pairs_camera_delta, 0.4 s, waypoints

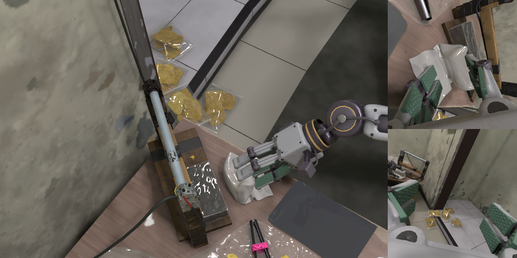R 485 -559 1286, -92 38 -4, -36 -82 43, 112. L 121 90 1183, -76 48 44, -62 -33 -71, 55. Camera 1091, -11 -54 -84

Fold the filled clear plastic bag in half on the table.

R: position x=+0 y=+0 z=+0 rotation rx=+0.0 ry=-0.1 rz=+0.0 | L: position x=+2 y=+0 z=+0 rotation rx=-0.2 ry=-1.2 rz=+0.8 grip=-3
